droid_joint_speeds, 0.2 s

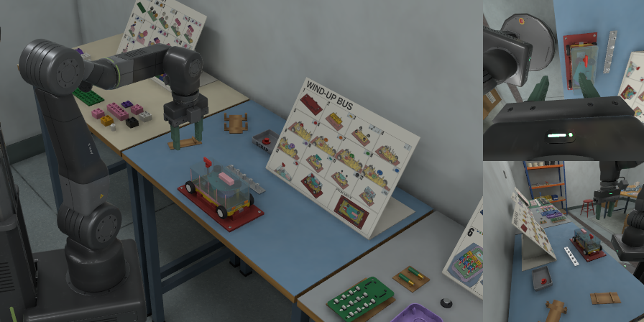R joints -42 2 98 0 80 106, 335 160 1011, 0 0 -100, 90 44 0, 60. Torso joints 337. Base. Camera 130 -1336 1980, 19 80 -57, 97 -23 0

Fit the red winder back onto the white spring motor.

done
